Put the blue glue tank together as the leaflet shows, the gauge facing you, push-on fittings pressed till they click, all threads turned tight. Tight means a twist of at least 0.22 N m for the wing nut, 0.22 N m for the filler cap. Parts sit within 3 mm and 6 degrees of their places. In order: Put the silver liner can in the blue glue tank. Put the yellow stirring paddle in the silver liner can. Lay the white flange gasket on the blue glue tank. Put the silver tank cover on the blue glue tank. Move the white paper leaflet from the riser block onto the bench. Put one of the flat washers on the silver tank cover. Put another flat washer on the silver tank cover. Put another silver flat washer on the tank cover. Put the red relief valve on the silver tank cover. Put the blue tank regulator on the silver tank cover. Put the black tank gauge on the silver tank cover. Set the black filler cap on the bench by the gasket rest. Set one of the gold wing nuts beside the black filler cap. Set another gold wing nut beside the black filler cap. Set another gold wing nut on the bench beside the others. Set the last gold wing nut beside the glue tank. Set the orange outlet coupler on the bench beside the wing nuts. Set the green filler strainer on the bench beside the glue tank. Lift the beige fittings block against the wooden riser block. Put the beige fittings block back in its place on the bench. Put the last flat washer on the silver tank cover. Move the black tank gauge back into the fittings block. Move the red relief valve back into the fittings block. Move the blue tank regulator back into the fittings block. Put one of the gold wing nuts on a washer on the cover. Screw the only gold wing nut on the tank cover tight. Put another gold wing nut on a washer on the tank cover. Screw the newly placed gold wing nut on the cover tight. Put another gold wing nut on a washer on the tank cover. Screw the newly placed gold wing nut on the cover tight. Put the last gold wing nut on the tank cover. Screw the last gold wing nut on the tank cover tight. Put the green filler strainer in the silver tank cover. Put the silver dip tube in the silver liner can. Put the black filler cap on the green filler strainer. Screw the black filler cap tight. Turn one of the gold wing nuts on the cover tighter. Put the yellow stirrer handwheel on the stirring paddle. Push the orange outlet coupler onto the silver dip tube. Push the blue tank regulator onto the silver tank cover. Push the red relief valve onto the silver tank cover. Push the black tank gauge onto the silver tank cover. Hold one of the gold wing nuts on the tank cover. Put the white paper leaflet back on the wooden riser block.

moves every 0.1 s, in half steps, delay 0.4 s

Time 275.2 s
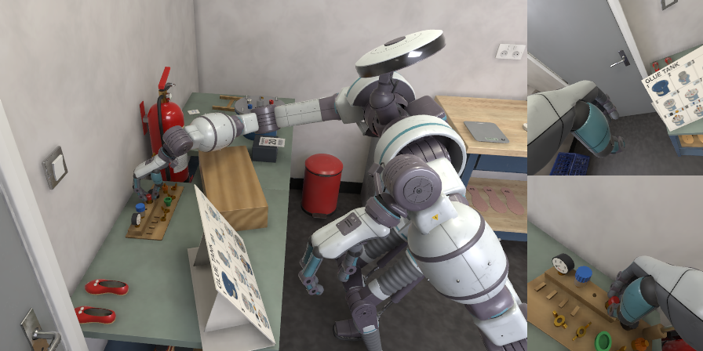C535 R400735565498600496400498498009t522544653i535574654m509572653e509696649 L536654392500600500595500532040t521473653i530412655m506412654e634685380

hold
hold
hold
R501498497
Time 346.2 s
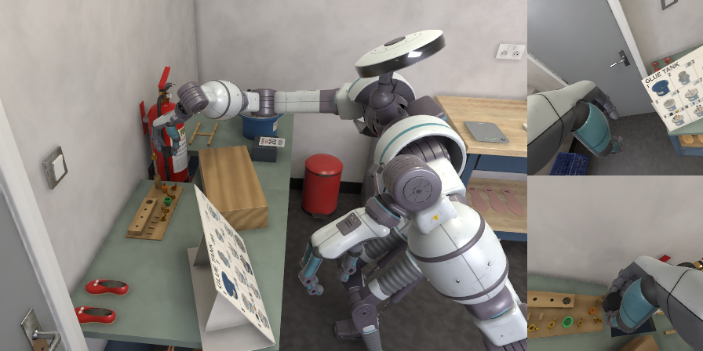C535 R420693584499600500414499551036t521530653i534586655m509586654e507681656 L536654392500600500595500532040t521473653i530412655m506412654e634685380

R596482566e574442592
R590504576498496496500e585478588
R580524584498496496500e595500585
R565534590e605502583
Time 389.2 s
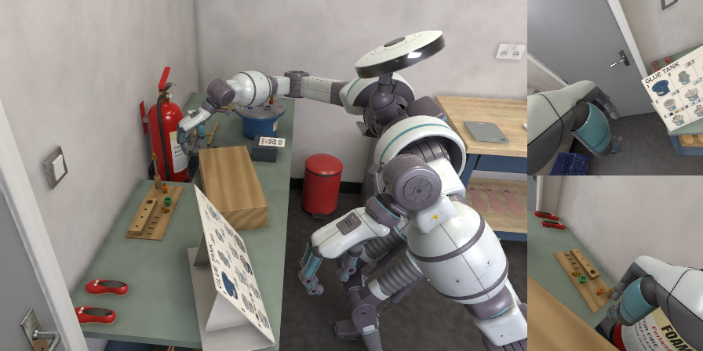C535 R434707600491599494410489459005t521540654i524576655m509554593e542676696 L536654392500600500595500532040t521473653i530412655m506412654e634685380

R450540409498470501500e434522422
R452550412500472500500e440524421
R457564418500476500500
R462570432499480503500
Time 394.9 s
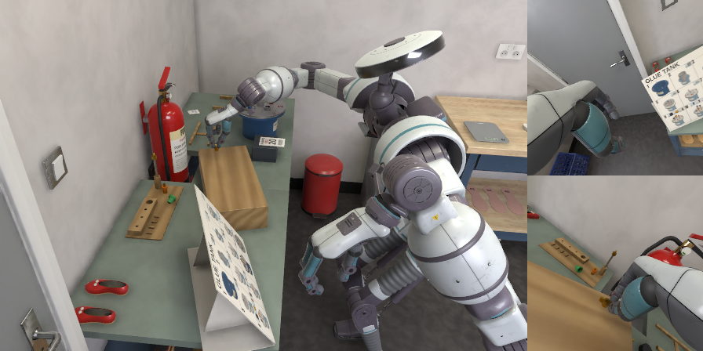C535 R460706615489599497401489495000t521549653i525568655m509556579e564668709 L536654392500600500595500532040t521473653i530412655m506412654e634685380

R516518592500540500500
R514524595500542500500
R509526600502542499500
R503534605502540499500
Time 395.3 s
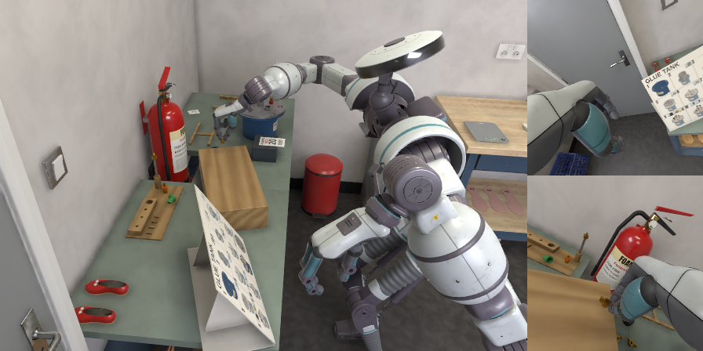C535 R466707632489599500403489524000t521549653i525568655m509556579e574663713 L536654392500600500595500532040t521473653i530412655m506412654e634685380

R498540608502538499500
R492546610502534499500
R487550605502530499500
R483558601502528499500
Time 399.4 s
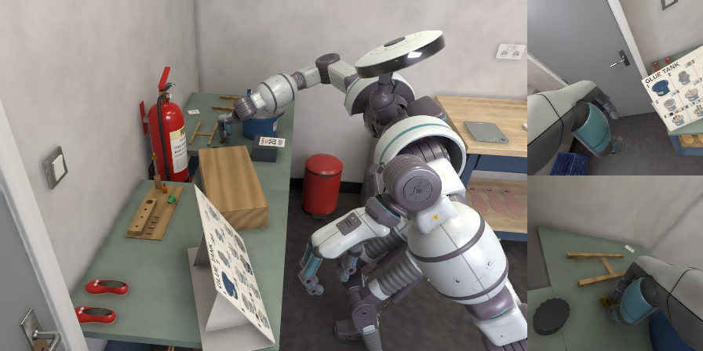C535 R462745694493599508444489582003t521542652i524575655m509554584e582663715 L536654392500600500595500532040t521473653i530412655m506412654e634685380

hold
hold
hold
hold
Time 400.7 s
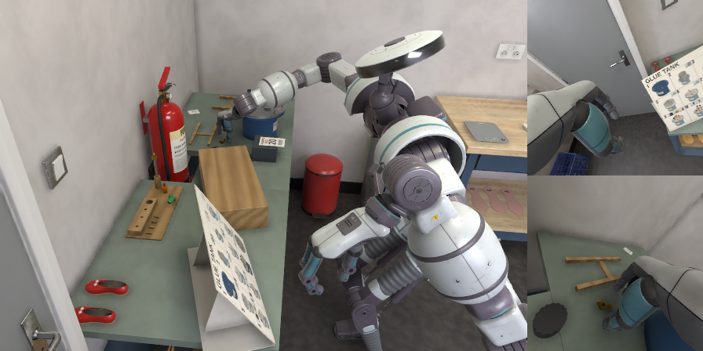C535 R462741694493599508444489582044t521519656i526602658m507563626e583661716 L536654392500600500595500532040t521473653i530412655m506412654e634685380

Rt500499500
hold
Rt500505501i500499500m500499500
R500482496500496500500t500509502i500496501m500496500
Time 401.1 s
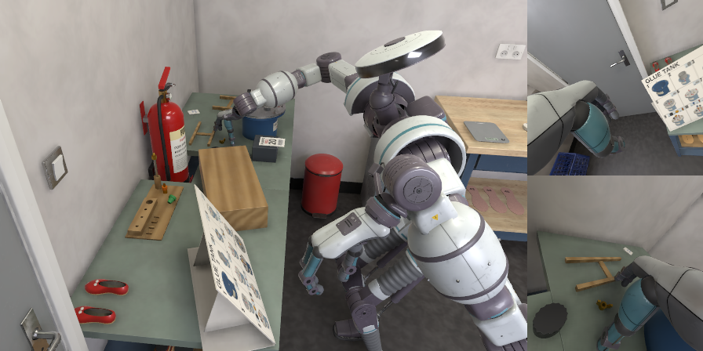C535 R462741694493599508444489582119t521487652i534630654m509626654e583661716 L536654392500600500595500532040t521473653i530412655m506412654e634685380

R499456487499492498500t500512501i500493501m500492500
R499434464497486499500t500512500i500491500m500490500
R501426436497482499500t500511500i500490500m500489500
R501432415499478498500t500510500i500490500m500489500
R499440402499474498500t500510500i500490500m500489500
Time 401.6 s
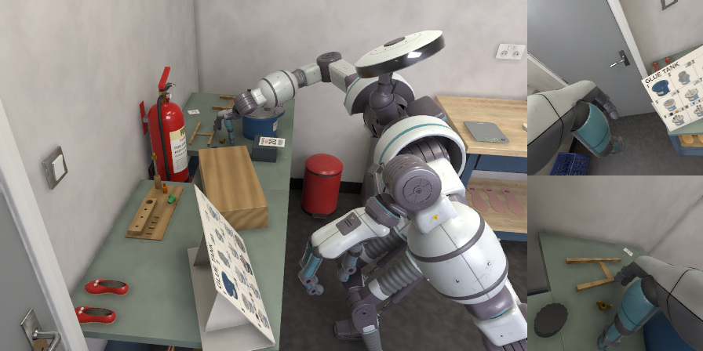C535 R462738694493599508443489581115t521493653i534627654m509628654e583661716 L535654392500600500595500532040t521473653i530412655m506412654e634685380

R498452396498468496500t500511500i500489500m500489500
R498458396496464497500t500511500i500489500m500489500
R495464400496462497500t500510500i500489500m500489500
R494470405498460496500t500509500i500489500m500489500
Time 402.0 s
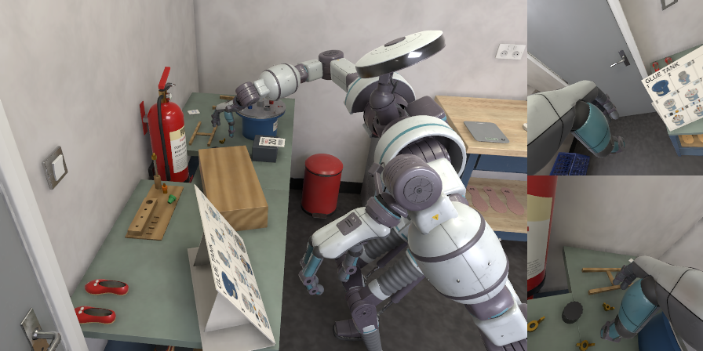C535 R462724680492599506433490573088t521506653i534614655m509614654e584658716 L536654392500600500595500532040t521473653i530412655m506412654e634685380

R492474411498460496500t500508500i500489500m500489500e473508492
R489478414496460497500t500508500i500489500m500488500e473504492
R487478418496462497500t500509500i500488500m500488500
R485480419498460496500t500509500i500495500m500495500
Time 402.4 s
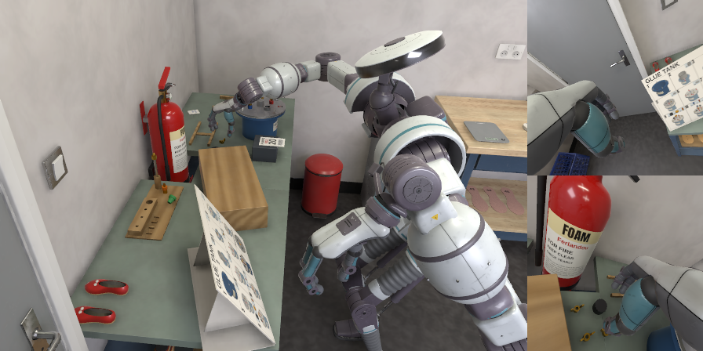C535 R461717662493600504418492557065t521518653i534602655m509602655e580661715 L536654392500600500595500532040t521473653i530412655m506412654e634685380

R481482419499460498500t500503500i500495500m500495500
R476484419499460498500t500503500i500497500m500497500
R472486415498462496500t500501499
R465486412498462496500t500500499i500499500m500499500
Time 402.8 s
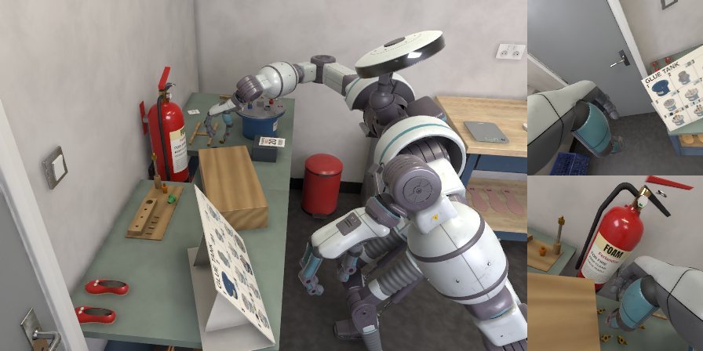C535 R460712644495600501405494532041t521527653i534588655m509588655e574663713 L536654392500600500595500532040t521473653i530412655m506412654e634685380

R454490409499462498500t500501500i500499500m500499500
R446492406501462497500t501505499i500497499m500498499e414528452
R435498408501466497500t501510499i499495499m500496499
R427500413499470498500t500500501i499500500m501500500
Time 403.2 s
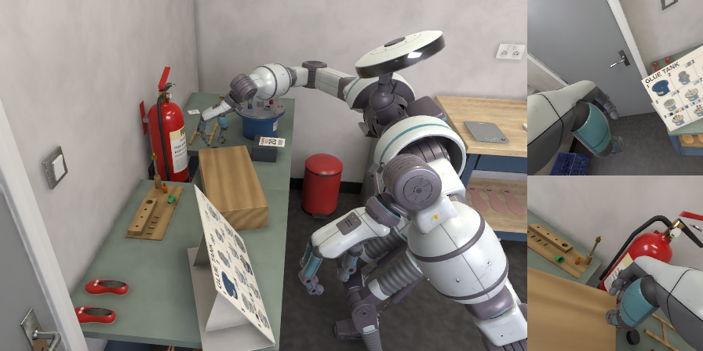C535 R454708625497600500400497501030t521533653i534583655m509583655e564668709 L536654392500600500595500532040t521473653i530412655m506412654e634685380

R417512420499474498500t499497501i500502501m500501501
R411518430500478500500t499495501
R408530441500484500500
R405540452499490503500e436520433
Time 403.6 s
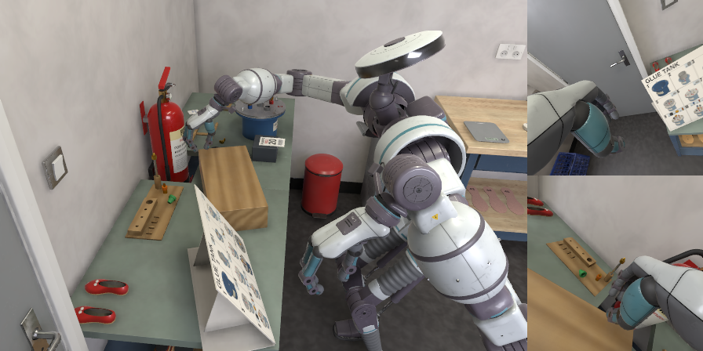C535 R443706606499600500403499475021t522538652i533579654m509580654e546674699 L536654392500600500595500532040t521473653i530412655m506412654e634685380

R410556465499496503500
R418568476
R443572488
R468562495
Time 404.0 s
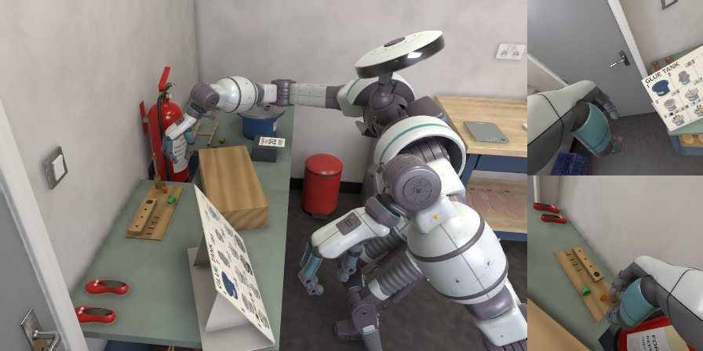C535 R425711592501600500408501461028t521534653i534582655m509582655e529680684 L536654392500600500595500532040t521473653i530412655m506412654e634685380

R488538502
R499518503
hold
R500500500500500500500
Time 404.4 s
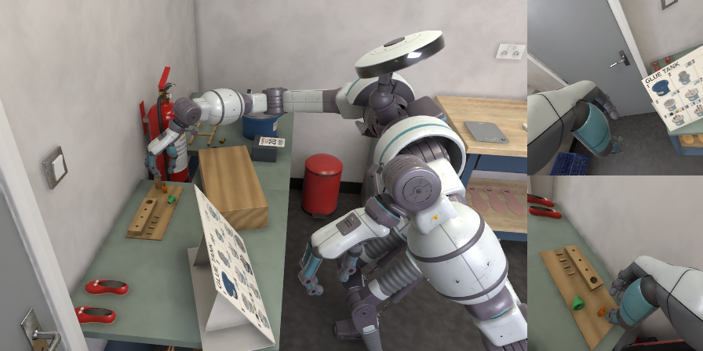C535 R410724587501600499408501460028t521534653i534582655m509582655e520686673 L535654392500600500595500532040t521473653i530412655m506412654e634685380

hold
R500500500
R501514502
R501532502503500501500
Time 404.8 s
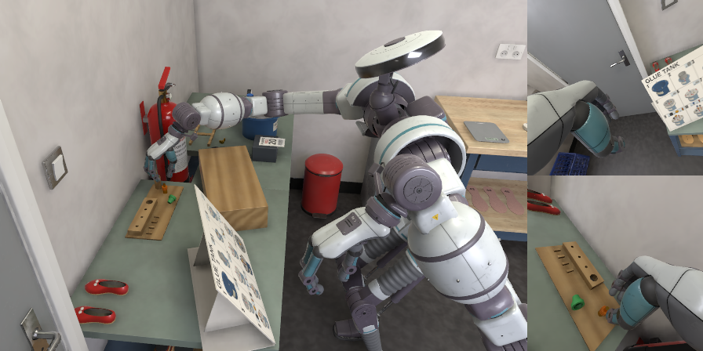C535 R409727587500600499408500460028t521534653i534582655m509582655e520688672 L536654392500600500595500532040t521473653i530412655m506412654e634685380

R500550500e504512498
R498554501
R499548503
R501538502
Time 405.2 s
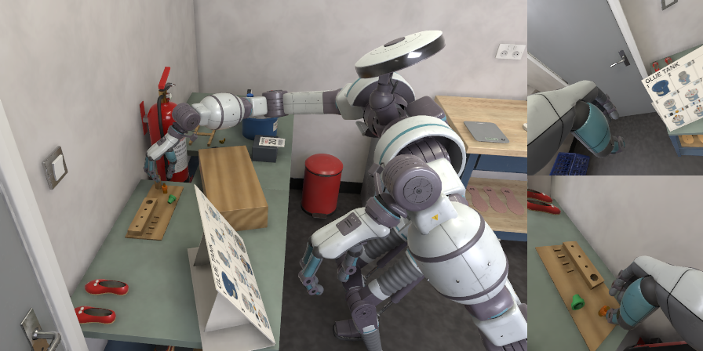C535 R409729587500600499408500460028t521534653i534582655m509582655e520688672 L536654392500600500595500532040t521473653i530412655m506412654e634685380

R500522500
hold
hold
Rt500502500i500498500m500499500
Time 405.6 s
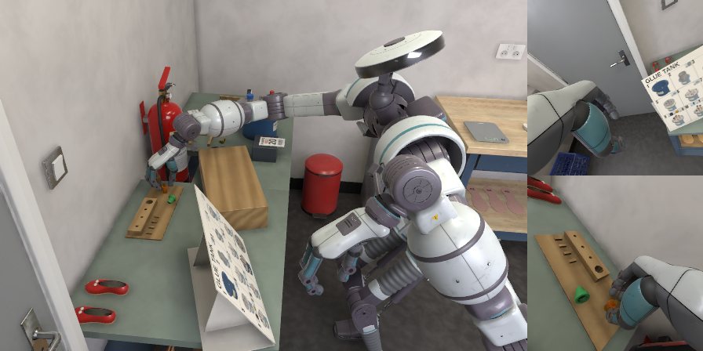C535 R409739587500600501408500460028t521534653i534582655m509582655e521691671 L535654392500600500595500532040t521473653i530412655m506412654e634685380

Rt500505500i500494500m500495500
Rt500506500i500494500m500494500
Rt500506500i500493500m500494500
Rt500505500i500493500m500494500
Rt500502500i500493500m500494500
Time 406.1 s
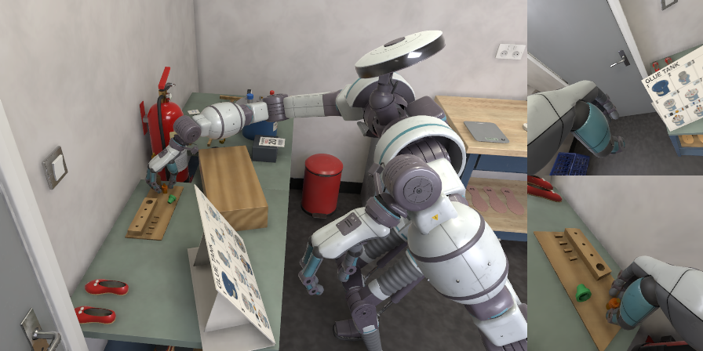C535 R409741587500600501408500460028t521534653i534582655m509582655e521693671 L536654392500600500595500532040t521473653i530412655m506412654e634685380

Rt500500499i500499499m500494499
Rt500503499i500496499m500499499
Rt501510497i499495498m500498498
Rt501514497i499492498m500497498
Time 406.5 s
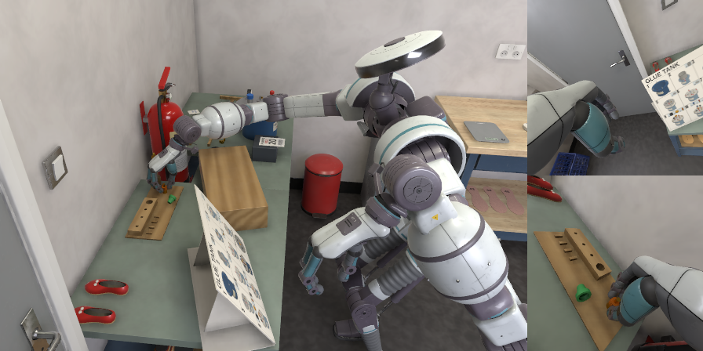C535 R409741587500600500408500460016t521540654i534575655m509576655e521693671 L536654392500600500595500532040t521473653i530412655m506412654e634685380

hold
hold
Rt502511497m499495498
hold
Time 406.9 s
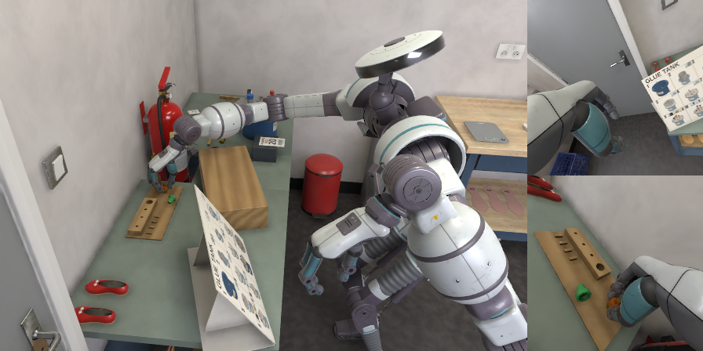C535 R409741587500600500408500460013t521539653i534572655m509572654e521693671 L536654392500600500595500532040t521473653i530412655m506412654e634685380

hold
R502474499
R507446501
R530424504t502511497
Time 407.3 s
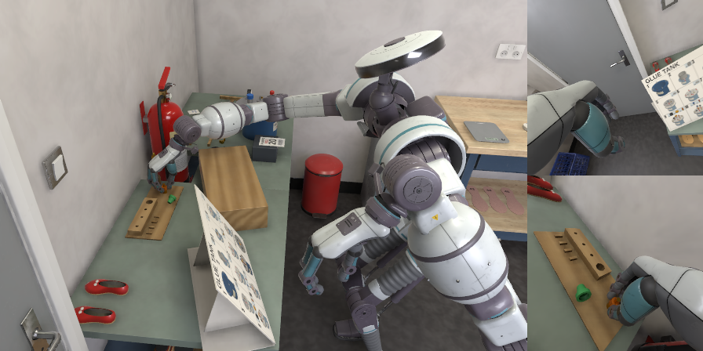C535 R409741587500600500408500460011t521541653i535572655m509572654e521693671 L536654392500600500595500532040t521473653i530412655m506412654e634685380

R558424507
R582426512e537466555
R593432520t502512496i498492497e545464562
R599442530499504498500t502514496i498491497m500495498e555466566
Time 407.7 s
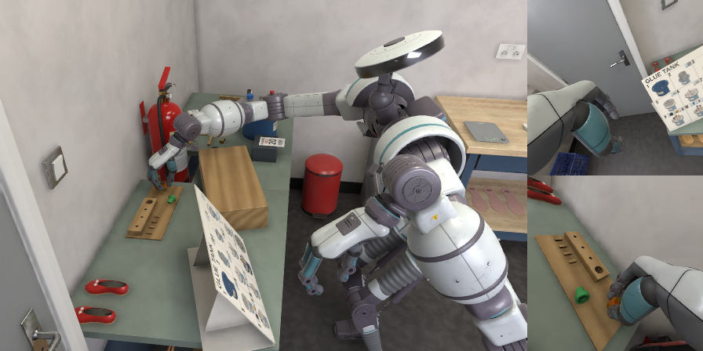C535 R409736587500600500408500460011t521541653i535572655m509572654e521691672 L535654392500600500595500532040t521473653i530412655m506412654e634685380

R602450535499508498500t502515496m500494498e561470565
R600456545499510498500e568468565
R599458555499510498500e574462564
R592466568500512496500
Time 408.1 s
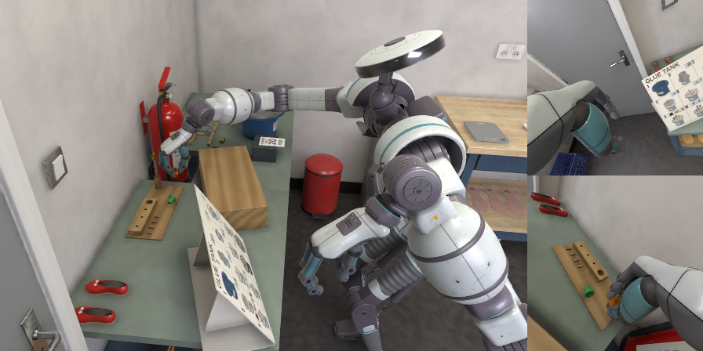C535 R424721590499600501408499460011t521541653i535572655m509572654e528685682 L536654392500600500595500532040t521473653i530412655m506412654e634685380

R586472578501516497500
R578482587499518498500
R567490598499520498500
R553498605499522498500
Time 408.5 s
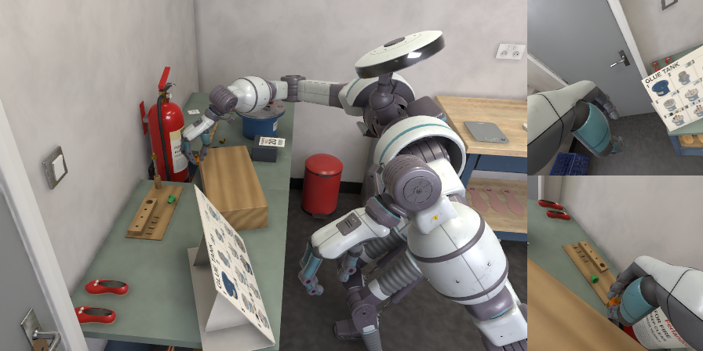C535 R444712598499600500406499466010t521542653i535572655m509572655e542678695 L536654392500600500595500532040t521473653i530412655m506412654e634685380

R541508612501524497500t502513496
R527518615501524497500t502510497i498492497m500496498
R515524615499524498500
R505532613499522498500
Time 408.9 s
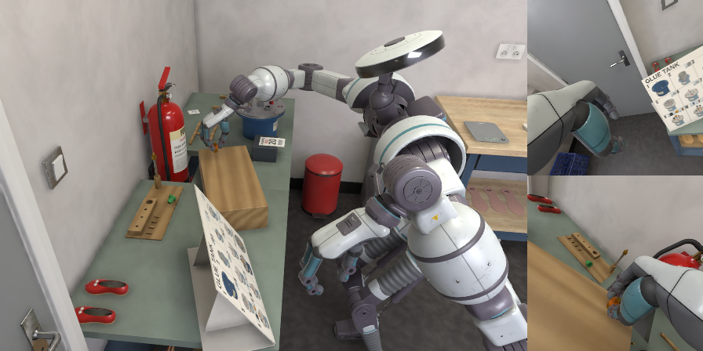C535 R459708613499600500403499476010t521542653i535572655m509572655e562669708 L536654392500600500595500532040t521473653i530412655m506412654e634685380

R496536612502522499500t502511497i498493498
R487544610502520499500
R479548607500518500500t502513496
R475556603500516500500t502514496i498491497m500495498
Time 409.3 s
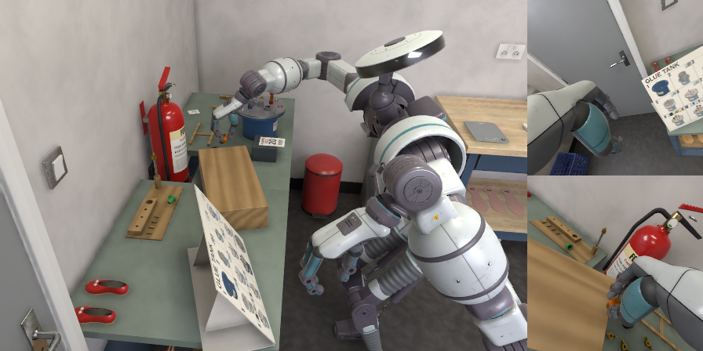C535 R467710636500600500400500493011t521541653i535572655m509572654e581658716 L536654392500600500595500532040t521473653i530412655m506412654e634685380

R472562598501514502500t502515496i498490497
R471574584501510502500
R472580570503508501500
R481574540503506501500m499494497
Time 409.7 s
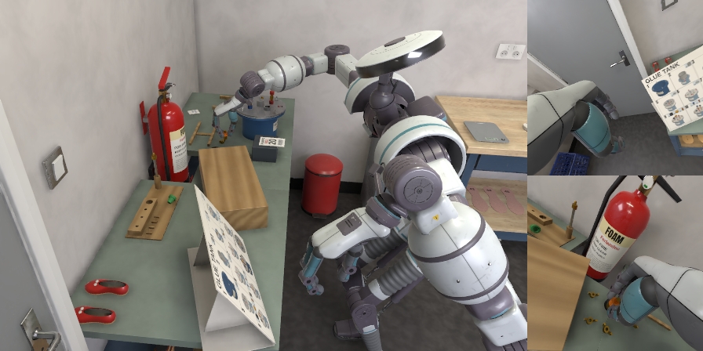C535 R465719661501600499400501509011t521541653i534572655m509572654e590652717 L536654392500600500595500532040t521473653i530412655m506412654e634685380

R491562516
R498536501
Rt502511497i498493497m500497499
Ri498492497m500496499
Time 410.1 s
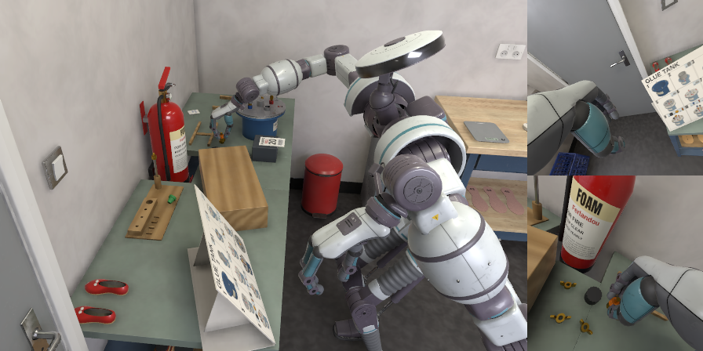C535 R460731678500600499401501516010t521541653i535572655m509572654e590654717 L536654392500600500595500532040t521473653i530412655m506412654e634685380

Rm500497499
hold
R498504501m500496498
R500508500
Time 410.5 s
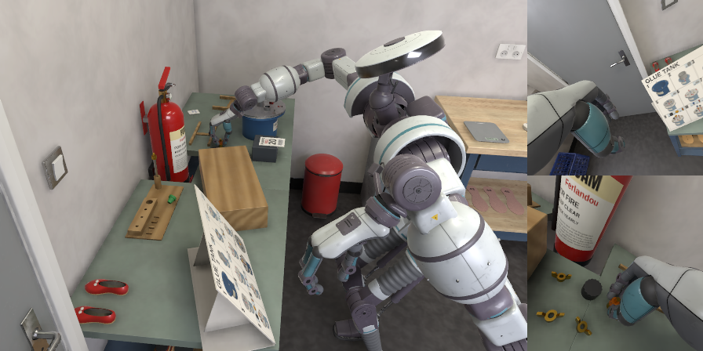C535 R458742681500600500402500518010t521541653i535572655m509571654e588657717 L536654392500600500595500532040t521473653i530412655m506412654e634685380

R500510500
R500508500
R500508500
R500500500t502512496
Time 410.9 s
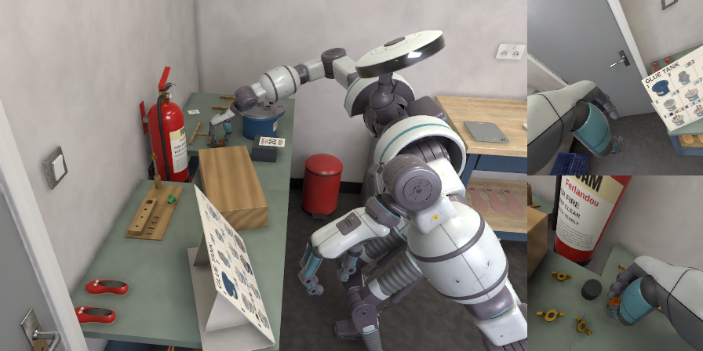C535 R458742681500600500402500518011t521541653i535572655m509572655e588657717 L536654392500600500595500532040t521473653i530412655m506412654e634685380

hold
hold
hold
hold
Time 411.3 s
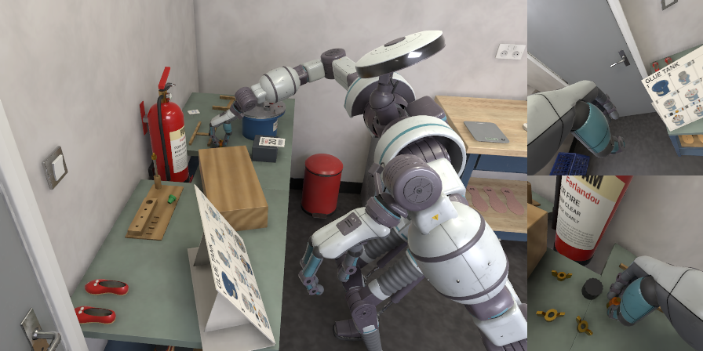C535 R458743681500600500402500518011t521541653i535572655m509572654e588657717 L536654392500600500595500532040t521473653i530412655m506412654e634685380

hold
Rt501507498i499495498m500498499
Rt500501500i500499500m500499500
Rt500499500i500501500m500501500
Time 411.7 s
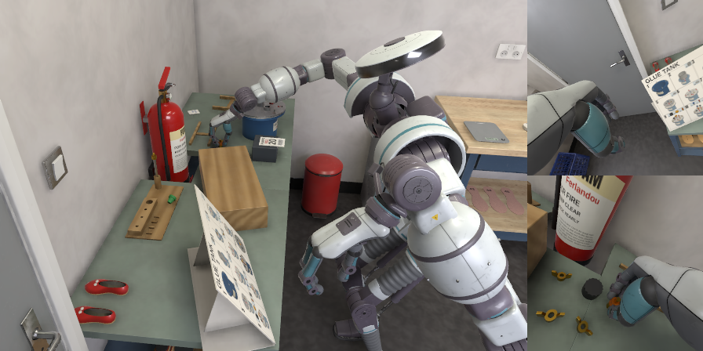C535 R458743681500600500402500518011t521541653i535572655m509572654e588657717 L536654392500600500595500532040t521473653i530412655m506412654e634685380

hold
Rt500499500i500501500m500502500
Ri500501500
Rt500496500i500505500m500505500
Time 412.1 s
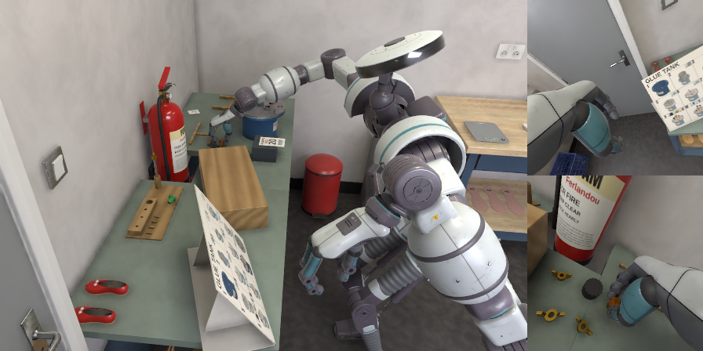C535 R458743681500600500402500518012t521540653i535572655m509572654e588657717 L536654392500600500595500532040t521473653i530412655m506412654e634685380

Rt500495500i499506500m500505500
Rt500497500i499504500
Rt501500500i499503500
R500492500t500502500i500501499m500501500
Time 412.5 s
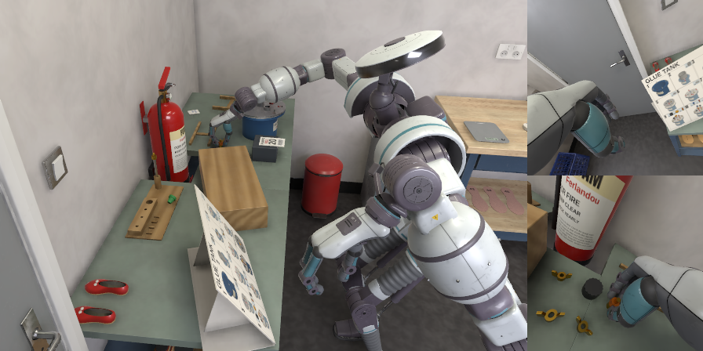C535 R458743681500600500402500518015t521538653i535574655m509574655e588657717 L536654392500600500595500532040t521473653i530412655m506412654e634685380

R500478500i500500499
R500464500t500501500
R500462500
R500470500
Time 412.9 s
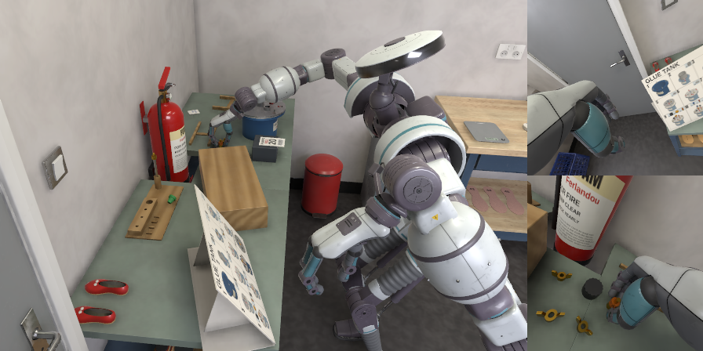C535 R458743681500600500402500518023t521535653i534579655m509578655e588657717 L536654392500600500595500532040t521473653i530412655m506412654e634685380

R500486500
hold
hold
hold
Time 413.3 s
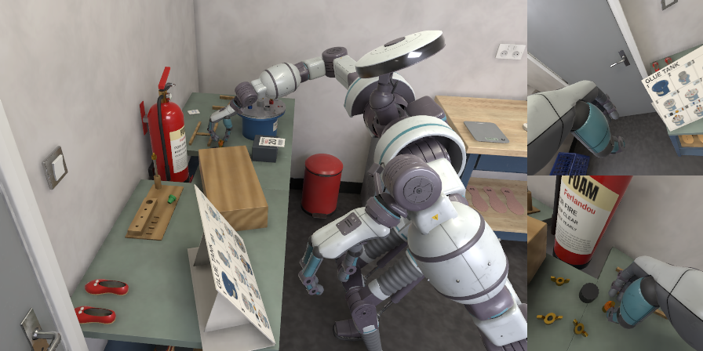C535 R458736681500600500402500518022t521536653i534579654m509579654e589656717 L536654392500600500595500532040t521473653i530412655m506412654e634685380

hold
Rt500496501i499506502m499497498
Rt500482503i497522504m498484485
Rt500464502i496537502m498475462
Rt501458498i493540497m500481452
Rt500466496i493530495m501492461
Rt500481496i492516496m501499479
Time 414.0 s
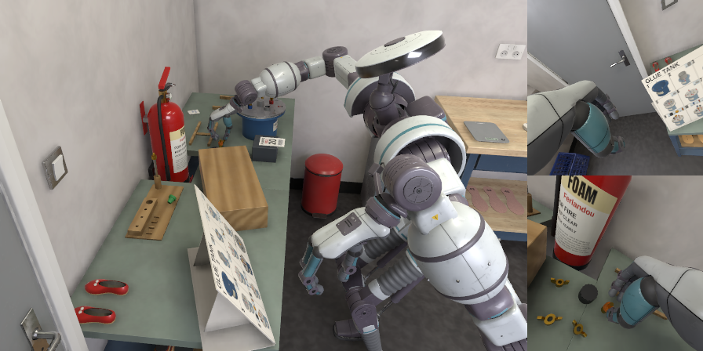C535 R458735681500600500402500518023t521536653i534580655m509578654e589655717 L536654392500600500595500532040t521473653i530412655m506412654e634685380

Rm501498491
Rm500500493
R499496498t500502500i499499500
R500476496498502501500t500506501i499497501
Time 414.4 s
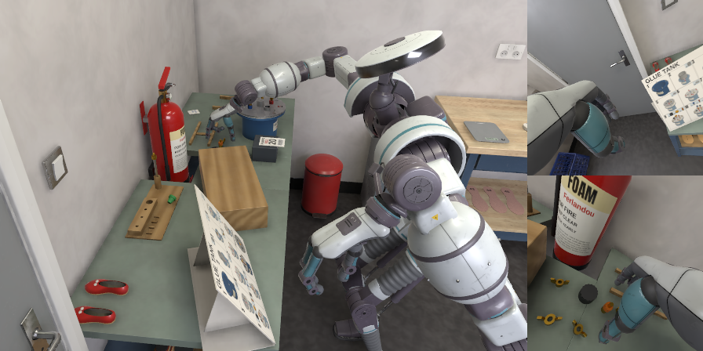C535 R458735681500600500402500518067t521499655i528619656m507554611e589655717 L536654392500600500595500532040t521473653i530412655m506412654e634685380

R502452487t500509501i499494501
R504436461496502500500t500510501i500492501
R504436434496502500500t500510500i500490500
R504442411494502501500t500511500i500490500
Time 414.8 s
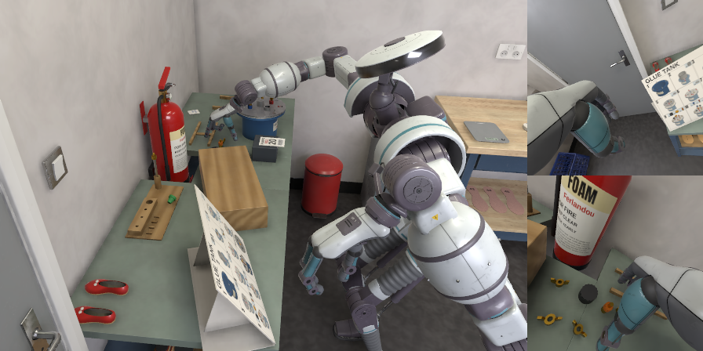C535 R458735681500600500402500518084t521487652i522628653m508554594e589655717 L536654392500600500595500532040t521473653i530412655m506412654e634685380

R503452402494502501500t500511500i500490500
R500458397493504499500t500511500i500490500
R498460396491504500500t500511500i500489500
R495462395489506501500t500511500i500489500
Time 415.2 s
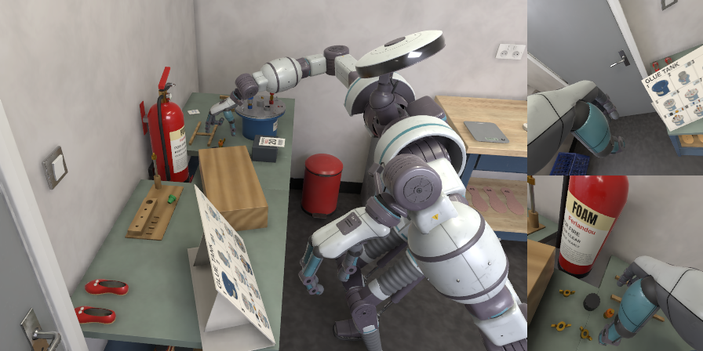C535 R458724674499600498402500520067t521499653i522618655m508555593e589654717 L536654392500600500595500532040t521473653i530412655m506412654e634685380

R493464396489506501500t500510500i500489500e443534483
R486464396488506502500t500509500i500489500
R481464396486506503500t500507500i500495500
R479470395486506503500t500502500i500495500
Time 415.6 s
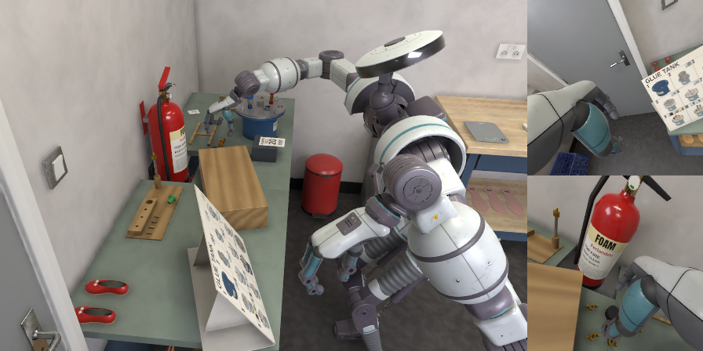C535 R458714653498600493403500522048t521512653i521605655m508555593e582659716 L536654392500600500595500532040t521473653i530412655m506412654e634685380

R474472398486508503500t500502500
R467476399487508505500t500500499i500496500
R461480400487508505500t500506499i501492499m500500497
R452486401487506505500t500501500i500499500m501500500e413540441
